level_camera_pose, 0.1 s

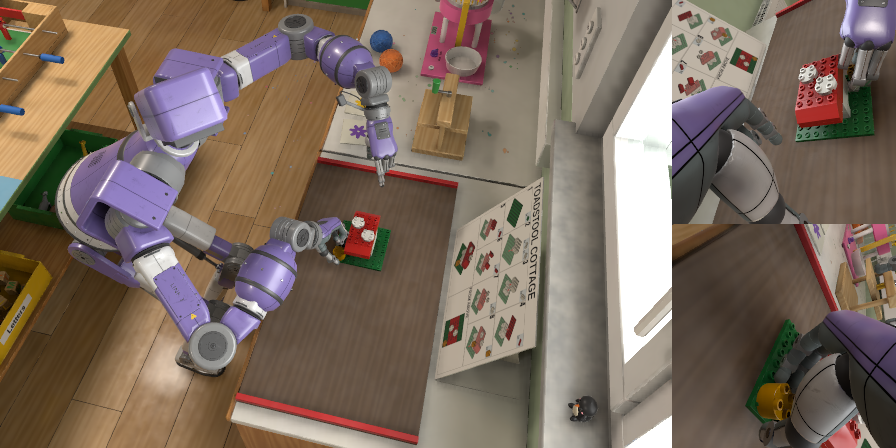R 12 1255 812, 47 87 -16, 28 3 96, 39, tips 15 18 124, 22 69 123, 7 75 125, -10 41 65. L 108 1160 1002, 0 100 0, -27 0 96, 56, tips 15 2 125, 15 -95 126, 7 -43 74, -10 -40 66. Base. Camera 1290, 0 81 58, 100 0 0
R503814453547587484528503596039t500500500i500500500m500500500r500500500 L527790501500600500473500596056t500500500i500500500m500500500r500500500 B500500500

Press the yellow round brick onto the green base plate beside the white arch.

R502813454555582482528503596051i504524502r500499502 Lm500500499
